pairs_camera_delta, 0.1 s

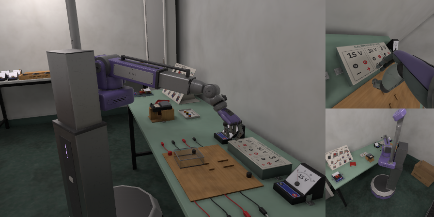R 325 126 1203, 4 95 32, 70 20 -68, 32, tips 15 24 122, 23 71 123, 6 71 123, -8 31 78, -18 33 70. Base. Camera 606, -4 -95 -31

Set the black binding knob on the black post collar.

position x=+4 y=+33 z=-62 rotation rx=+0.0 ry=+9.0 rz=+3.2 grip=+1 thumb thumb_x=+0 thumb_y=+0 thumb_z=+0 index index_x=+0 index_y=+0 index_z=+0 middle middle_x=+0 middle_y=+0 middle_z=+0 ring ring_x=+0 ring_y=+0 ring_z=-1 little little_x=+0 little_y=+0 little_z=+0 | base forward=+0 left=+0 turn_left=+0.0
